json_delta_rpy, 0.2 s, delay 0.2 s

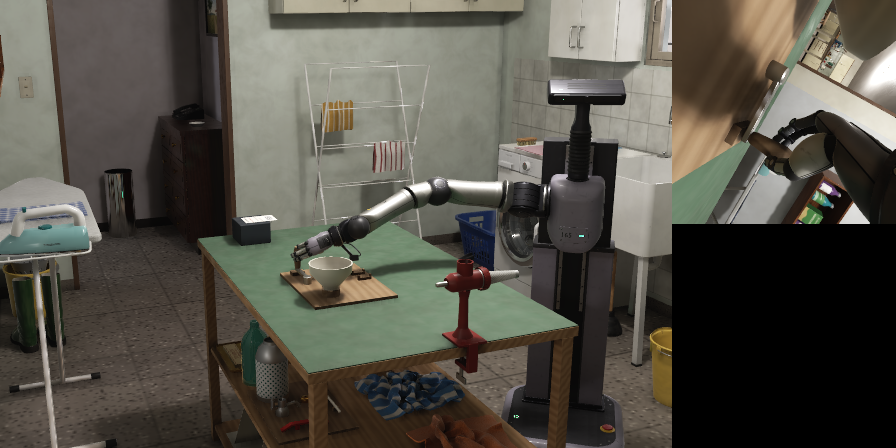R 425 -793 72, -25 -86 -44, 96 -28 0, 18, tips 13 23 104, 20 53 105, 5 54 105, -8 34 50. Base. Camera 2591 17 784, -92 -29 -26, -30 95 -1

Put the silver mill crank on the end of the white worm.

{"arm": {"position": {"x": -1.2, "y": 9.0, "z": 36.7}, "rotation": {"roll": 0.1, "pitch": 1.0, "yaw": -3.2}, "grip": 0.04}}
